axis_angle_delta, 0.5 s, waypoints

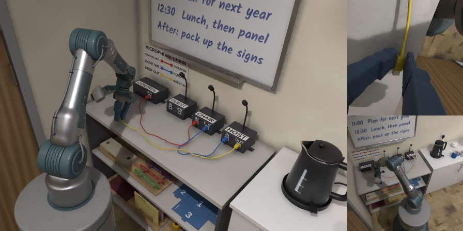R 450 247 797, -29 0 -96, -96 1 29, 15. Base. Camera -264 -744 1663, 62 53 -57, 67 -74 3

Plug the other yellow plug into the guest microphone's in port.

position: 6.2 -3.9 4.0; rotation: 0.00 0.02 -1.00 32.0; gripper: 0.0
base: 0.0 0.1 0.0
